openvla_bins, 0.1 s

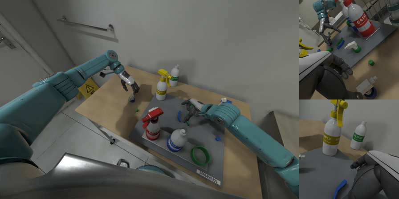R 195 69 570, -40 52 76, 12 -79 60, 71, tips 15 -12 123, 15 104 124, 6 43 74. L -124 -55 650, 0 62 78, -91 -32 26, 45, tips 15 -17 124, 21 -76 125, 4 -77 125. Base. Camera 1397, 0 -62 -78

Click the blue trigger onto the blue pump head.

128 129 130 127 128 132 188 128 128 128 128 128 128 128 128 128 128 128 128 128 128 128 120 128 128 128 128 128 128 128 128 128 128 128 128
